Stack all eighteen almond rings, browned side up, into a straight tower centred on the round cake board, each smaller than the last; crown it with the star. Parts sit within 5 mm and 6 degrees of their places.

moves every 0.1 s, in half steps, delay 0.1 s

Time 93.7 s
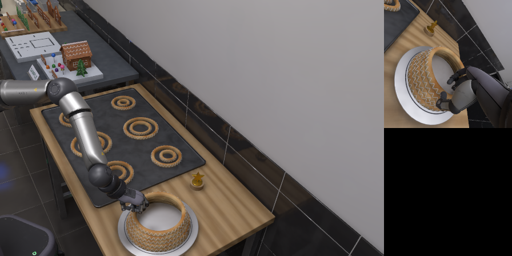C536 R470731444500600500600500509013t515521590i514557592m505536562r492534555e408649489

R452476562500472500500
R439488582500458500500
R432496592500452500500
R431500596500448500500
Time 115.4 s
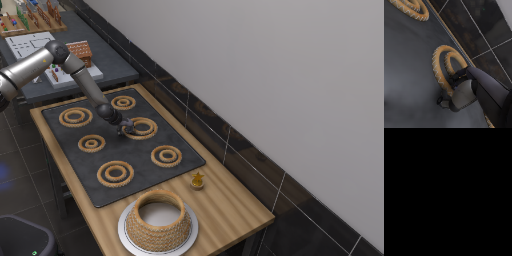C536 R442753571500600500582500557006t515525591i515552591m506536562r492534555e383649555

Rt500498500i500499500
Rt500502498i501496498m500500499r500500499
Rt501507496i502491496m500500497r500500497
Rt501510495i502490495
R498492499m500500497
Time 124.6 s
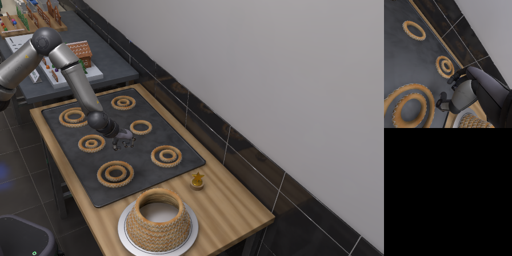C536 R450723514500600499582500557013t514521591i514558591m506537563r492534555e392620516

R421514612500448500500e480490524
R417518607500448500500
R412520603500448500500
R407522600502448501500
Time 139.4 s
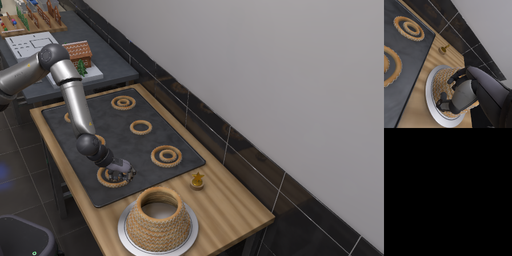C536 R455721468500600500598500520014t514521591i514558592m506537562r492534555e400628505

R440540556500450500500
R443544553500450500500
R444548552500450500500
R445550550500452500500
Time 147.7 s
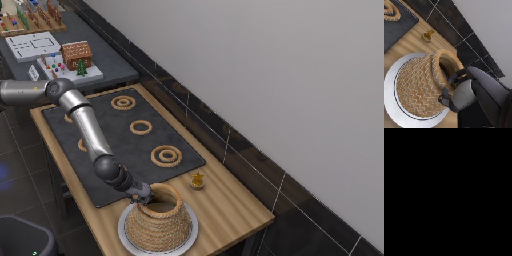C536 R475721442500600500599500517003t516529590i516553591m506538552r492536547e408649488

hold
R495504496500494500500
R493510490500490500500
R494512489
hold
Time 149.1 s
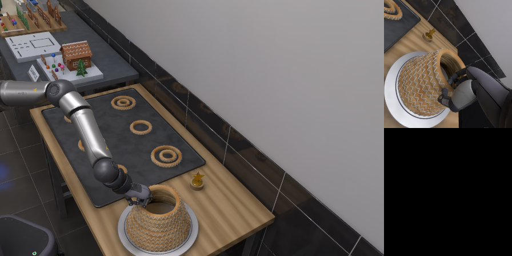C536 R475722442499600500598500518003t516529591i516552591m506538552r492536547e408650487

hold
R497500501t500505498i500495498
Rt501500500i500499500
R499486502t500498500i500502500e498494495
R499472502t500497500i500503500
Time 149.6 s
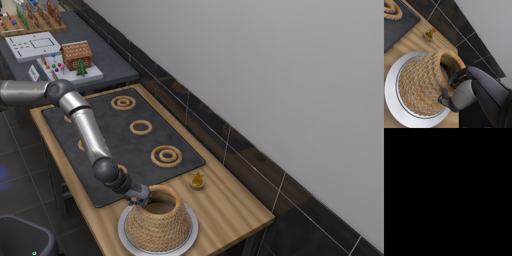C536 R474723442499600500598501518004t516528591i515552592m506538552r492536547e408650487

R499472502t500496500i500504500
R497480501t499495500m500499503r500499503
Ri499501500m500498506r500499504
Ri499500500m500499507r500499504
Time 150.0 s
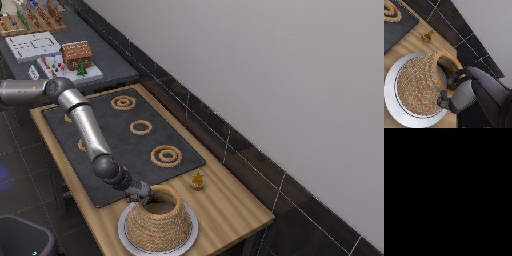C536 R475719442499600500598501518011t515524591i515557592m506537554r492535548e408648488

Rt499499500m500500506r500499505
Rr500499505
R498496504t499499500i500501500m500500502
R499484508
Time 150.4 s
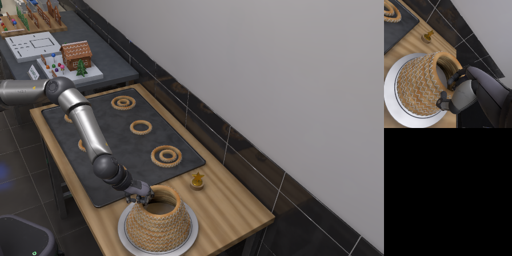C536 R475719442499600500598501518012t514522591i514556592m506537561r492534554e408648488

R498472519t500499500i500501500m500500501
R501470547500494500500
R502476578500488500500
R505488610500480500500
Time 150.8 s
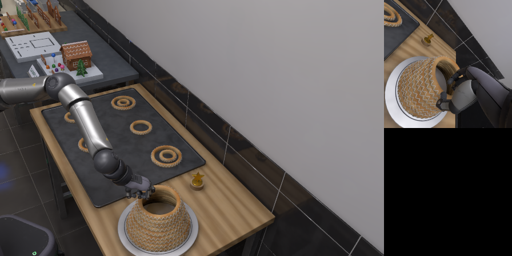C536 R475716446499600500598500519013t514521591i514557592m506537562r492534555e407645490

R506498632500476500500
R507508646500472500500e488464556
R506516652500472500500e487470553
R507524650500472500500e489480548
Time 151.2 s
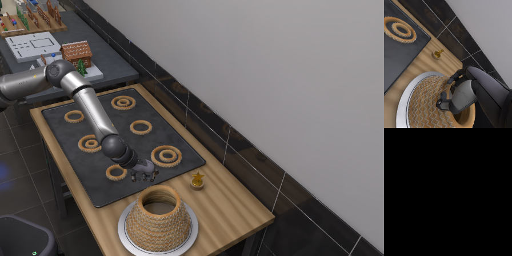C536 R476716466500600500595500531013t514521591i514557592m506537562r492534555e406639499

R508534648500472500500e496494544
R507544646500470500500e501504538
R506554643500470500500
R506560639500470500500
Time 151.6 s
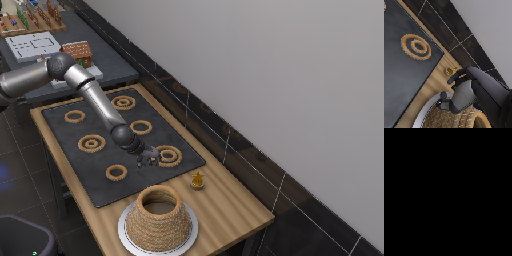C536 R478722489500600500589501546013t514521591i514557592m506537562r492534555e405636507

R507566635500472500500
R506574632501472498500
R505578625501472498500
R503580605503476499500
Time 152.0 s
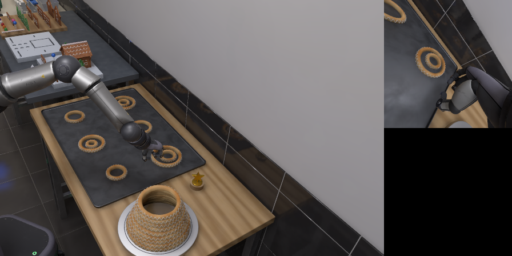C536 R479733511500600499580501560013t514521591i514557592m506537562r492534555e406641512

R501576580502480501500e519564502
R501566551502486501500
R501552527
R499532513
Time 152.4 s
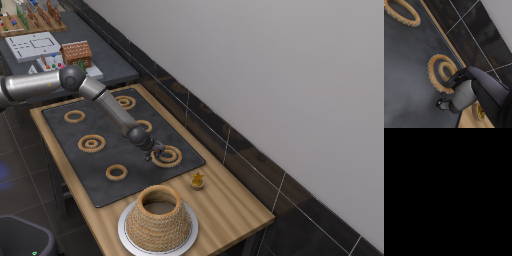C536 R480745524499600500573501568013t514521591i514557592m506537562r492534555e409651513

hold
hold
hold
R498498499
hold
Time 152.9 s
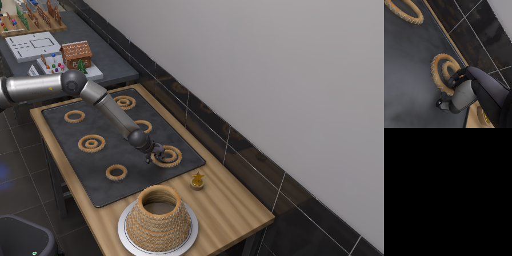C536 R480748524499600500573500568013t514521591i514557592m506537562r492534555e410654513

hold
hold
hold
R498498499
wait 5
R497510501
R498520505499500497500
R507520514
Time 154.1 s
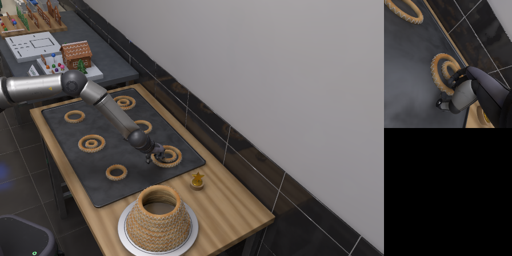C536 R480748524499600500573500568013t514521591i514557592m506537562r492534555e410655513

R518510523
R518498519
R509492513
R493492497
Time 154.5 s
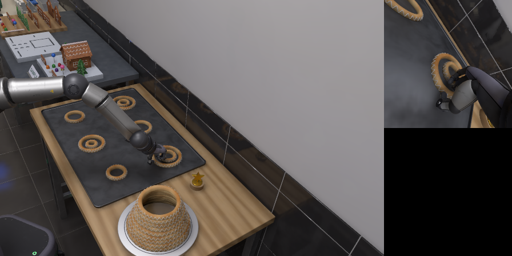C536 R482751527500600500573500568013t514521591i514557592m506537562r492534555e410659514

R481496485
R481510483
R486522487
R494522495
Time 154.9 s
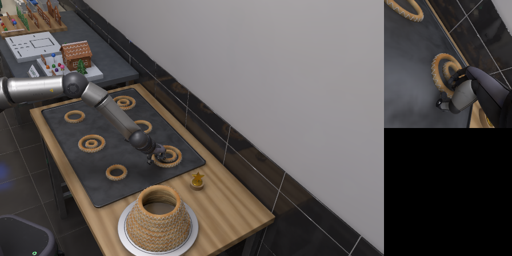C536 R481750526501600500573500568013t514521591i514557592m506537562r492534555e410657513

R496514498
hold
hold
hold
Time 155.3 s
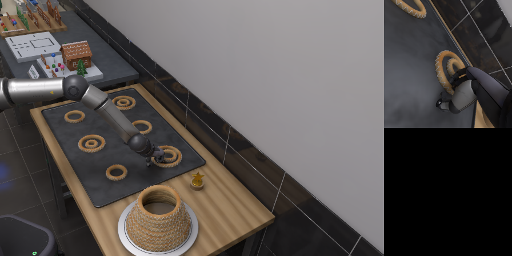C536 R480753525501600500573500568013t514521591i514558591m506537562r492534555e411659512

Rt500505500i500495500
hold
Ri500498501
Ri499502500
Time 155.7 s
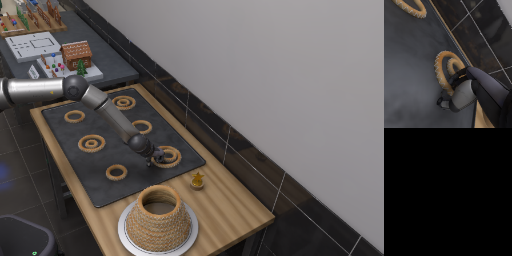C536 R480753525501600500573500568007t514525591i515554591m506537562r492534555e411659512

Rt500501500
Rt500501500i500502500
Rt500502500
Rt500503500
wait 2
Rt500497500
Rt500501498i500496499m500500499
Rt501505496i501493497m500500497r500500498
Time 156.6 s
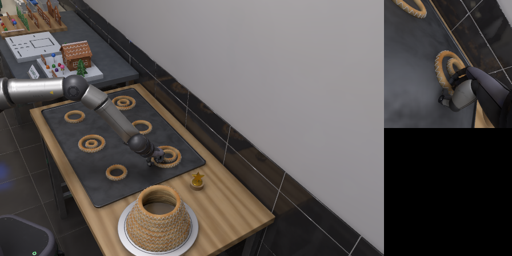C536 R480754525501600500573500568005t514529591i515556591m506537562r492534555e411659512

Rt501509495i501491496
Rt501507497i501493497m500500497r500500497
Rt501507497i501492497m500500497
R497492501r500500498
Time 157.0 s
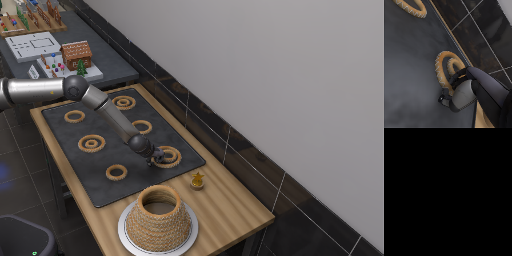C536 R480754525501600500573500568003t515529589i515553590m506537559r492534553e411659512

R497480501t501508497m500500497r500500498
R497458501i502492496r500500498
R497434501e490452507
R498410490500508500500i502491496m500500498r500500498e483432508
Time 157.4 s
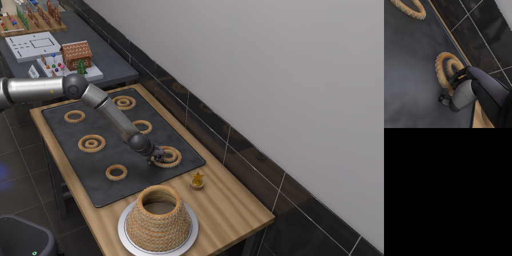C536 R480751525500600500573500568002t515530589i515553591m506537555r492534550e410657513

R497390468500518500500
R497382439500530500500
R496384412500536500500t501508497i501490495m500501499r500501499
R497390395500538500500
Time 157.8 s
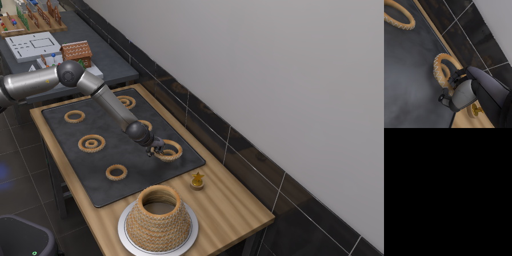C536 R480736521500600500578500563002t515530589i516553592m506537554r492534549e407645514

R496396386500538500500
R495400384500538500500e476450489
R495406379500540500500r500501499e481458485
R493414374500540500500
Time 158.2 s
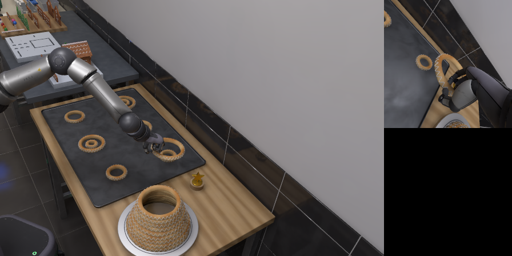C536 R480720504500600500589500545003t515530590i515553592m506538553r492535548e402635514

R494426368500540500500
R494440361498538499500
R494456357498538499500
R493472354498538499500
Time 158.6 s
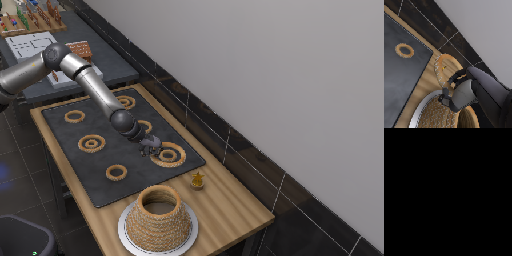C536 R479707484500600500597500525003t515530590i515553592m506538553r492536547e401631511

R493486354500538500500e519526443
R495496360500536500500e519530438
R495504370500534500500
R491518397498528499500
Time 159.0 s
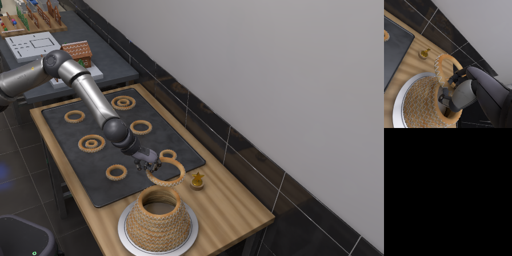C536 R479704460500600500600500504003t515530590i515553592m506538553r492536547e403634503

R488540435498520499500
R486554467
R485558489
R488548497
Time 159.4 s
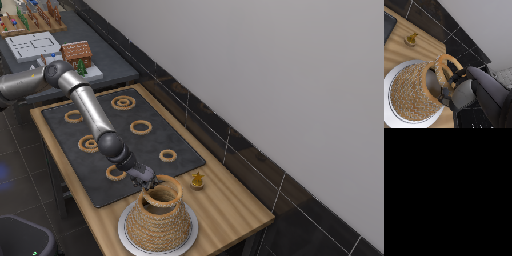C536 R477709447500600500600500492003t515530590i515553592m506538553r492536547e406639497

R491536500
R495524502
hold
hold
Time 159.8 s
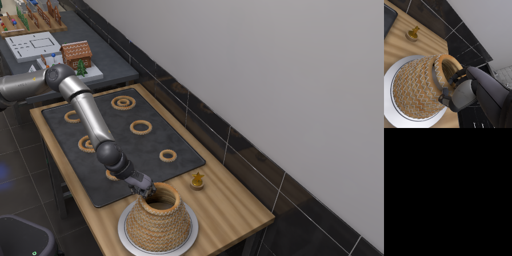C536 R476716446500600499600500491003t515530590i515553592m506538553r492536547e406641495

hold
hold
hold
Rt500508497i502490494
hold
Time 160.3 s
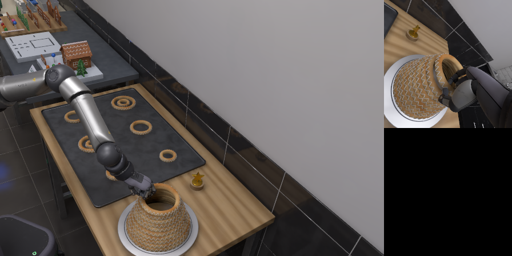C536 R476717446500600499600500491003t515530590i515553592m506538553r492536547e407641495

R498498504
hold
hold
hold
R497504507501506498500
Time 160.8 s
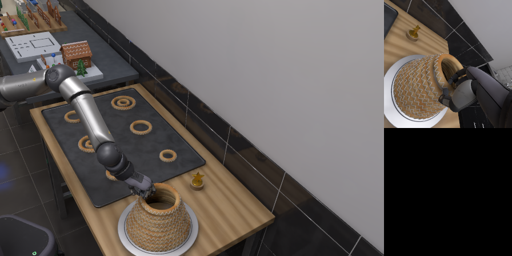C536 R476717447500600499600500491003t515530590i515553592m506538553r492536547e407641495

R492508512501510498500
R492510514500510500500
hold
hold
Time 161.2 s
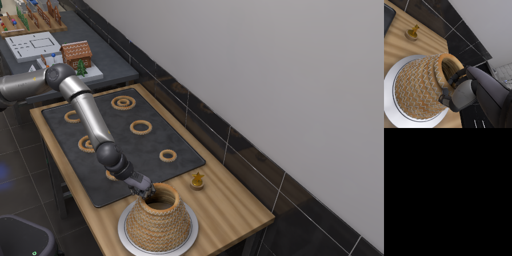C536 R476718448500600500599500487003t515530590i515553592m506538553r492536547e406640496

hold
hold
hold
R497500501t500504498i501495497
Rt500500499i500499500
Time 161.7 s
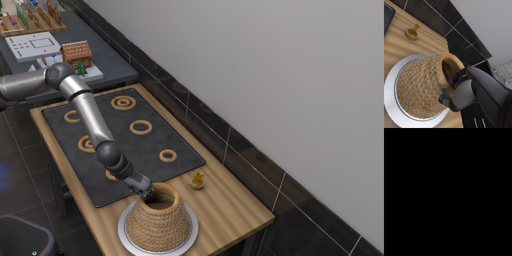C536 R475719448500600500599500486003t515530590i515553592m506538553r492536547e406640497

R499486502t500498500i500502500
R499472502t500497500i500503500
R499470502t500496501i500504500
Rt500495500i500502500m500499503r500499503
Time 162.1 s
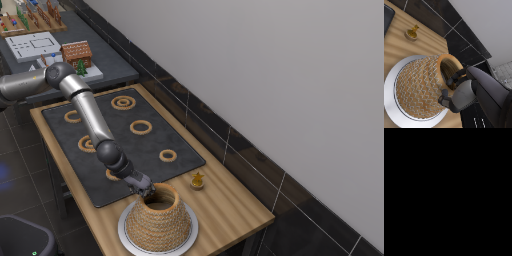C536 R475717448500600500599500486006t515527590i515555592m506538553r492536547e406640497

Rm500499506r500499504
Rt500497500m500499506r500500505
Rm500500505r500499505
R497498501m499500504r500499504
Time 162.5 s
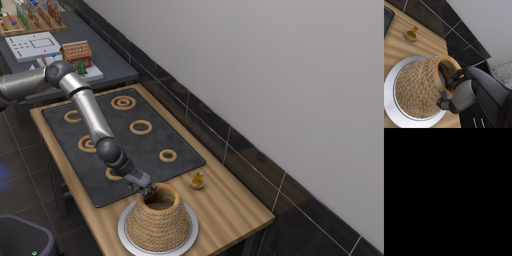C536 R475715448500600500599500486011t514523591i515557592m506536559r492535552e406639498

R497496503t500498500i500501500r500499503
R495484506
R493472515e491480511
R486468542500496500500
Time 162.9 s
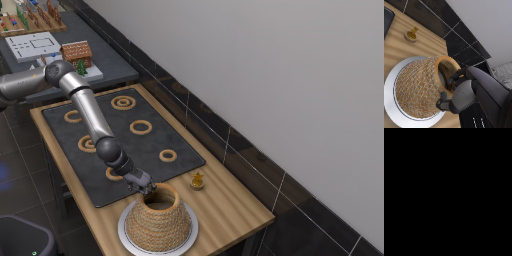C536 R475714449500600500599500486013t514521591i515557592m505536562r492534555e406639498

R476474573500490500500
R466486605500482500500
R459494626500478500500
R455498638500474500500e457444557
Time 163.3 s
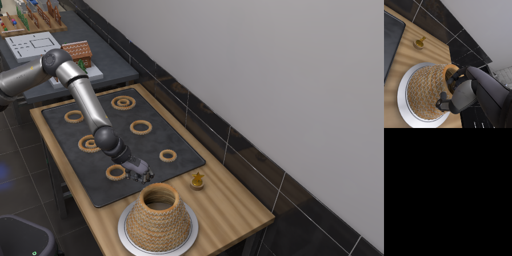C536 R472711460500600500600500492014t514521591i515558592m505537562r492534555e403632504

R453500643500474500500e453448556
R452502645500472500500e452454553
R450502644500472500500e451460555
R452504645500472500500e452466553
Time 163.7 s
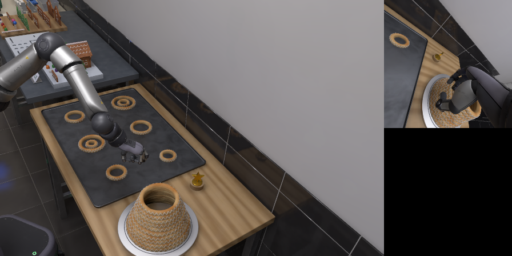C536 R465711482501600499600499506014t514521591i515558592m505537562r492534555e395623513

R452504645499474502500
R453506643499474502500
R451510643502474501500
R451512643502474501500
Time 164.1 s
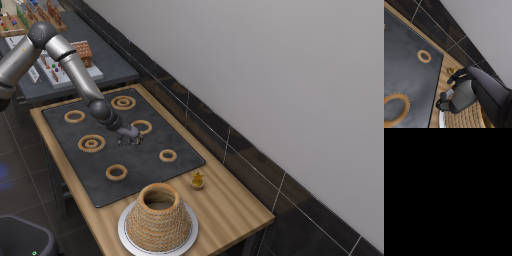C536 R458712505501600499598500521014t514521591i515558592m505537562r492534555e387618522

R451516643502472501500
R452518641500472500500
R452520641500474500500
R454522642500474500500
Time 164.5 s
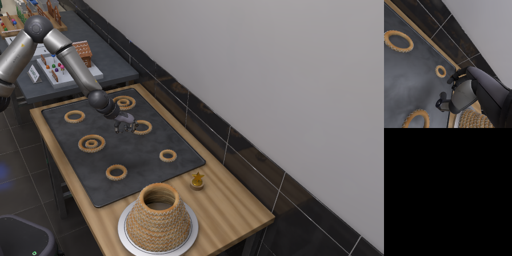C536 R450715528501600499594500535014t514521591i515558592m505537562r492534555e381617531

R454526642500474500500
R454528642500472500500
R452532641502472501500e469530559
R453534639502472501500e470534557
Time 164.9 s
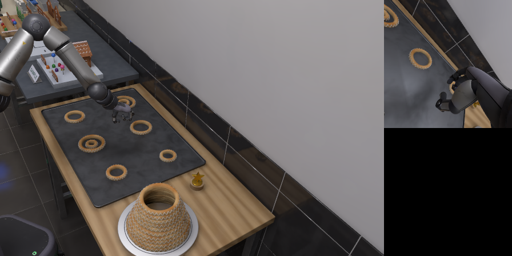C536 R443719550501600499588500548014t514521591i515558592m505537562r492534555e375620541

R453536639502474501500
R454538637500474500500
R454540637500474500500
R454542637500474500500
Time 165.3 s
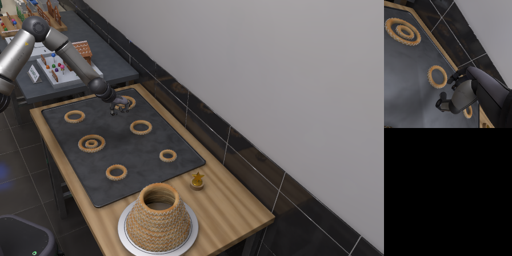C536 R436725573501600499579500561014t514521591i515558592m505537562r492534555e370625549

R454542637502474501500
R454542637502474501500e500548533
R454542635502474501500
R454546635500472500500
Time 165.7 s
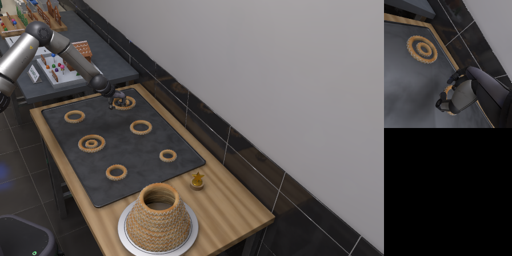C536 R429732594500600499570500571014t514521591i515558592m505537562r492534555e370632555

R456548632501474498500e526564520
R465552612503476499500e512574527
R471554588503480499500e498578534
R480552559e495568526
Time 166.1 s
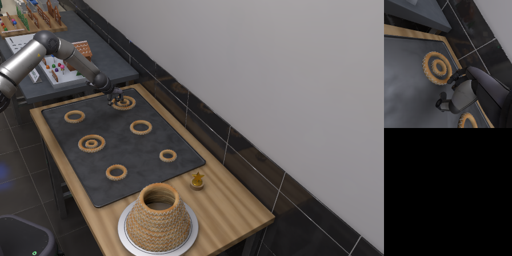C536 R423740614500600499559500581014t514521591i515558592m505537562r492534555e373641559

R487544534e502552516
R493530515
R498514505
hold
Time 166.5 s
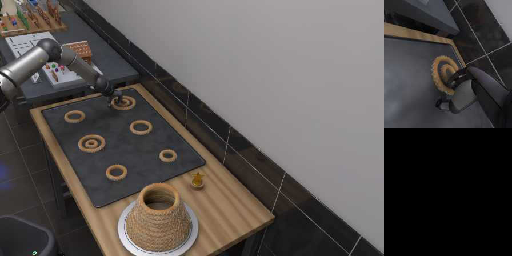C536 R421748620500600500556500583014t514521591i515558592m505537562r492534555e373651562

hold
hold
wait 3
R497498497
hold
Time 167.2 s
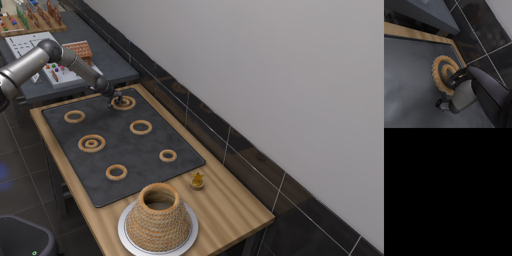C536 R421748620500600500556500583014t514521591i515558592m505537562r492534555e373652562

hold
hold
hold
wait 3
R497508501
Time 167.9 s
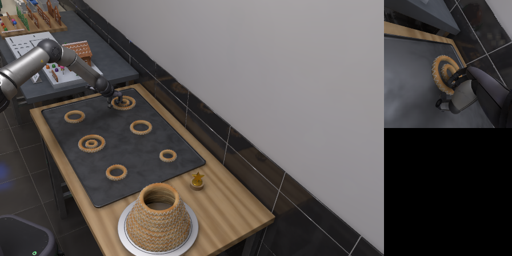C536 R421748620500600500556500583014t514521591i515558592m505537562r492534555e373651562

R500518504500498500500
R510520518
R518512528
R514500526
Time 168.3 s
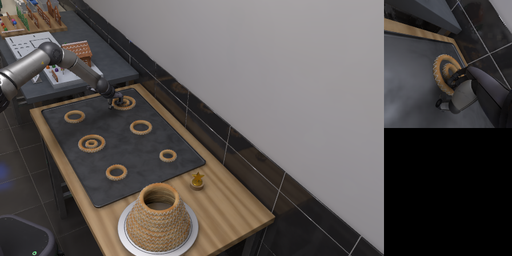C536 R422750621500600500555500583014t514521591i515558592m505537562r492534555e373654563

R506492516
R494492495i499501500e513484491
R484496477e535464476
R483510475e543474473
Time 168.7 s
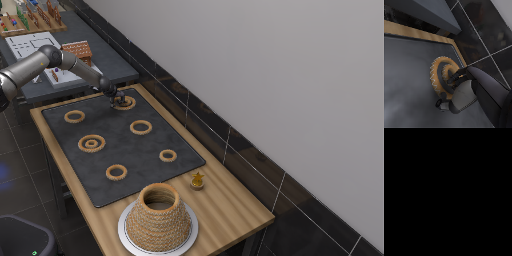C536 R423750623500600500555500584014t514521591i514558592m505537562r492534555e372658564

R486522483
R493522492
hold
hold
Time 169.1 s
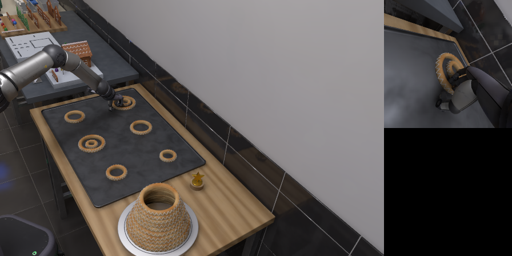C536 R422753621500600500555500584014t514521591i514558591m505537562r492534555e377656561

Ri500499500
hold
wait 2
Rt500504500i500496501
Rt500505500
